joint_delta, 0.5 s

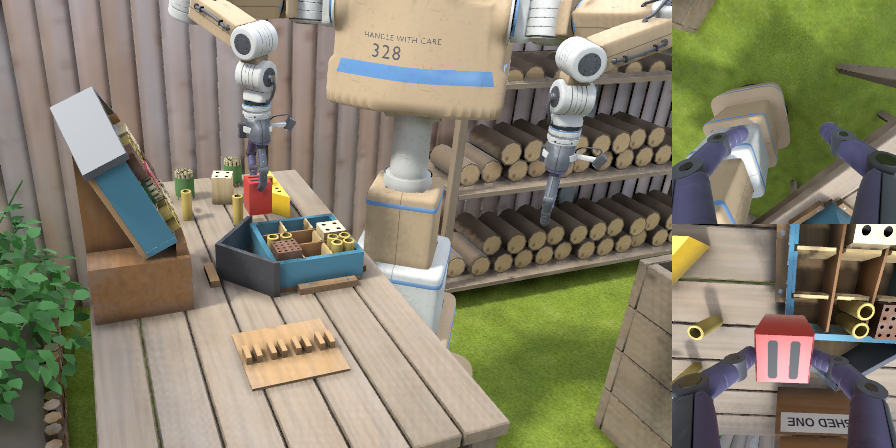R joints 98 45 -113 120 -72 -4 127, 321 -294 174, 0 0 -100, 80 60 0, 46, tips 0 -32 146, 0 31 146. L joints 106 54 -119 126 -71 -2 -29, 299 331 190, 0 -1 -100, 99 -15 0, 68, tips 0 42 146, 0 -42 146. Torso joints 611. Base. Camera 1557 205 715, -87 -22 -44, -26 96 4

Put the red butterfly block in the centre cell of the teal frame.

R489282521376516540601485t500516496i500478494 L500501500501500500500501t500500500 B500500500
